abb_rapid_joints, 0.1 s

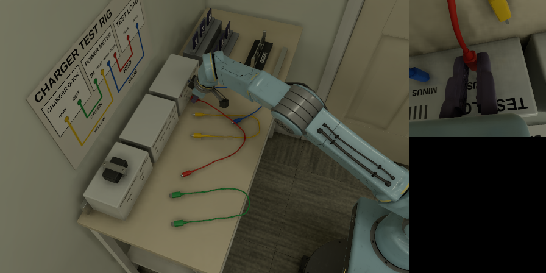R joints 11 64 -28 54 29 57 -60, 772 -255 49, 40 0 -91, -1 100 0, 11. Torso joints 459. Camera 427 465 967, 23 -52 -82, -93 -36 -3
MoveAbsJ [11.1,63.9,-27.5,53.9,29.5,57.2,-60.3], vmax, fine, tool0;
g_MoveTo 10.6;
Set_torso [458.8];

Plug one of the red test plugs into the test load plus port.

MoveAbsJ [11.2,64.7,-27.8,52.1,28.9,58.2,-59.7], vmax, fine, tool0;
g_MoveTo 0.0;
